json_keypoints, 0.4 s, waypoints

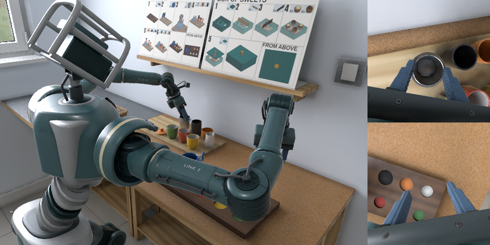R 419 -430 167, 23 13 -96, 48 -88 0, 65. L 635 134 91, 36 -20 -91, -43 -90 2, 52. Base. Camera -341 -761 631, 67 62 -40, 68 -73 1
{"right": {"points": [391.7, -445.6, 282.4, 398.8, -392.7, 166.9, 439.7, -467.2, 166.5]}, "left": {"points": [591.3, 157.2, 200.5, 619.5, 101.3, 92.0, 650.2, 166.0, 90.3]}, "base": [0.0, 0.0, 0.000]}

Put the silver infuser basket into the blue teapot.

{"right": {"points": [391.4, -445.7, 282.5, 398.5, -392.8, 166.9, 439.4, -467.3, 166.6]}, "left": {"points": [556.4, 166.6, 259.2, 586.9, 116.2, 150.1, 613.1, 172.7, 149.1]}}
